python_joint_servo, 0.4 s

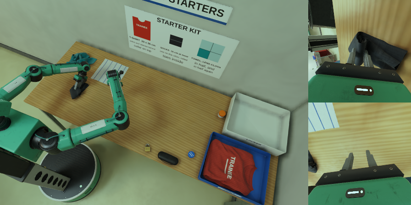R joints 89 50 -93 88 90 -85 40, 653 -324 968, 1 1 -100, -3 -100 -1, 40. L joints 81 -2 -112 40 121 -111 116, 597 44 866, -70 18 -69, 66 -18 -73, 24. Torso joints 649. Base. Camera -30 -878 2303, 46 15 -88, 37 -93 3
right.servo_j([1.560, 0.865, -1.632, 1.543, 1.566, -1.482, 0.705])
right.gripper.move(0.040)
left.servo_j([1.415, -0.026, -1.954, 0.696, 2.119, -1.942, 2.029])
left.gripper.move(0.024)
torso.move(0.649)
base.move(0.000, 0.000, 0.000)

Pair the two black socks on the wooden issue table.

right.servo_j([1.563, 0.865, -1.631, 1.544, 1.567, -1.485, 0.706])
left.servo_j([1.516, 0.045, -1.965, 0.875, 2.113, -1.785, 2.093])
left.gripper.move(0.033)
torso.move(0.648)
